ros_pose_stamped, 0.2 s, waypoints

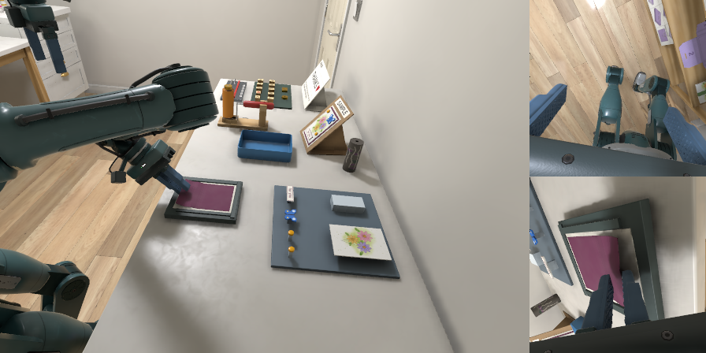R 415 -180 40, 43 -56 -71, -43 56 -70, 12. L 319 162 282, 0 0 -100, 0 -100 0, 110. Base. Camera 85 -688 524, 64 49 -60, 65 -76 7
right_pose: {position: {x: 0.4151, y: -0.1801, z: 0.0399}, orientation: {x: -0.298, y: 0.875, z: -0.360, w: 0.123}}
right_gripper: {position: 0.0124}
left_pose: {position: {x: 0.3190, y: 0.1615, z: 0.2816}, orientation: {x: -1.000, y: 0.000, z: 0.000, w: 0.000}}
left_gripper: {position: 0.1100}
base: {forward: 0.0000, left: 0.0000, turn_left: 0.000}

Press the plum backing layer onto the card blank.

right_pose: {position: {x: 0.4142, y: -0.1788, z: 0.0405}, orientation: {x: -0.298, y: 0.875, z: -0.360, w: 0.123}}
right_gripper: {position: 0.0129}
left_pose: {position: {x: 0.3191, y: 0.1615, z: 0.2818}, orientation: {x: -1.000, y: 0.000, z: 0.000, w: 0.000}}
base: {forward: 0.0000, left: 0.0001, turn_left: 0.000}
